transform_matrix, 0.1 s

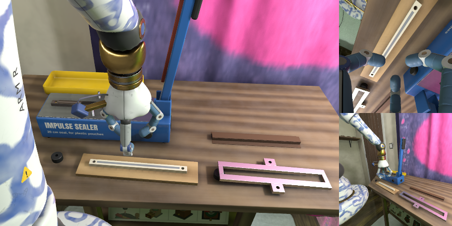R 373 -20 88, 1 -1 -100, 99 15 1, 36, tips 0 -26 133, 23 13 133, -22 13 132. Base. Camera -34 -162 527, 75 12 -65, 18 -98 3
matrix: -0.155 0.988 0.013 0.373 0.988 0.155 -0.012 -0.020 -0.014 0.011 -1.000 0.088; gripper: 0.036; thumb: 0.000 -0.026 0.133; index: 0.023 0.013 0.133; middle: -0.022 0.013 0.132
base: 0.000 0.000 0.000

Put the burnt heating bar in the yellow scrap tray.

matrix: -0.155 0.988 0.012 0.405 0.988 0.155 -0.002 0.025 -0.004 0.012 -1.000 0.097; thumb: 0.000 -0.027 0.132
